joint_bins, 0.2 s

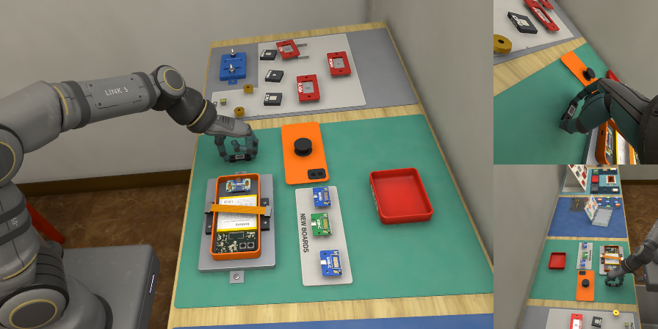R joints -28 6 27 110 -44 49 78, 377 298 13, 0 0 -100, 100 1 0, 25, tips 13 13 105, 13 66 105, 6 36 58. Torso joints 376. Camera 493 -332 611, -12 70 -70, 99 3 -14

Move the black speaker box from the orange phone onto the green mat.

128 128 128 128 128 128 128 77 127 125 128 128 132 128 128 128 128 128
